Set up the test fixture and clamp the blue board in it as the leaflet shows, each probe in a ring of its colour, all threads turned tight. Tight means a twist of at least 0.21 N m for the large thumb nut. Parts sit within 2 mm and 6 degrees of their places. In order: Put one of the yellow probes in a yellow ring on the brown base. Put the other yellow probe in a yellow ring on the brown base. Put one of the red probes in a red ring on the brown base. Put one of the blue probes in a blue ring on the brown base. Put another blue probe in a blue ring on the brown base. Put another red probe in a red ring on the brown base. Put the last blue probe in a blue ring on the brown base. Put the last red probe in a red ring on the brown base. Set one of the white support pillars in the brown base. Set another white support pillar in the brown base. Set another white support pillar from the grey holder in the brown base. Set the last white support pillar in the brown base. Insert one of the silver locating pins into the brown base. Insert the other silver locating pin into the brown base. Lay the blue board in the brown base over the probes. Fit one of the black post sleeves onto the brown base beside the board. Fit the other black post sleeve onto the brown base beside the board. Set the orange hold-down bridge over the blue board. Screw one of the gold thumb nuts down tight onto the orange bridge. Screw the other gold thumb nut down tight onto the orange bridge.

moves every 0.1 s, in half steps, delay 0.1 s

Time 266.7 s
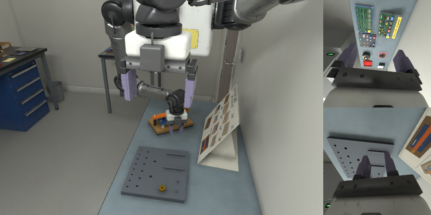C530 R515664469500600501598500519037e450618518 L499548336500600500597500477094e570498377

R469500388500446500500
R471502389498446499500
R469502388498448499500
R468504390500448500500
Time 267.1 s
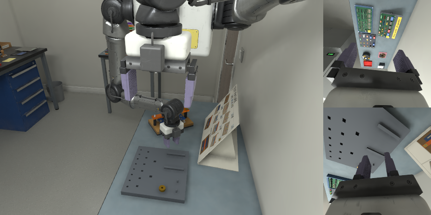C530 R509664445500600500583500556037e444621495 L499548336500600500597500477094e570498377

R468510390500450500500
R470520391500452500500
R471534396500454500500
R475546410500458500500
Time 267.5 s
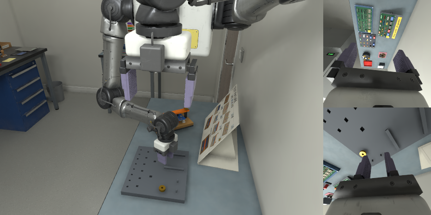C530 R503667422500600500557500582037e440618473 L499548336500600500597500477094e570498377

R482556436500464500500
R489558460498474499500
R496550482498482499500
R498538495500488500500
